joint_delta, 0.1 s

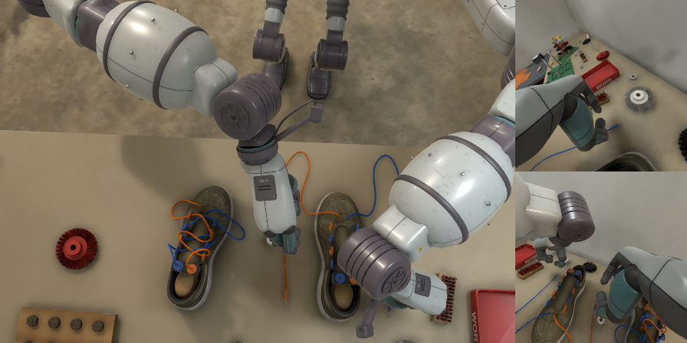R joints 147 35 -95 102 -110 58 -103, 841 38 197, 11 32 -94, 99 8 14, 8, tips 24 37 133, 26 76 135, 8 54 92. L joints 142 28 -104 69 74 -106 128, 938 268 89, 9 -3 -100, 2 -100 4, 4, tips 24 -41 134, 26 -76 136, 9 -54 92. Torso joints 241. Base. Camera 980 5 1023, -27 -6 -96, -16 99 -1

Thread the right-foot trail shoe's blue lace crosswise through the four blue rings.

R494491497501489495509498t500500499i500500499m500500501 L472504494511488524521501t500500500i500500500m500500500 B500500500
